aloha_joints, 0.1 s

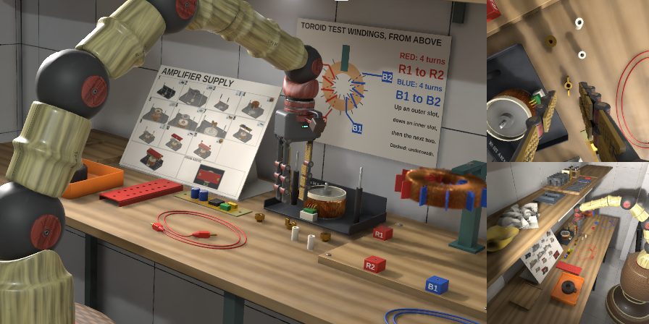R joints 3 24 21 69 0 66 -70, 709 -32 85, 0 -1 -100, -92 39 0, 38. Torso joints 31. Base. Camera -681 -995 585, 76 60 -25, 63 -77 6
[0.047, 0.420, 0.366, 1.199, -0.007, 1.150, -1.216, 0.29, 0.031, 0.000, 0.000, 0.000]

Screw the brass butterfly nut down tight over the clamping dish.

[0.047, 0.431, 0.388, 1.214, -0.007, 1.106, -1.217, 0.27, 0.031, 0.000, 0.000, 0.000]
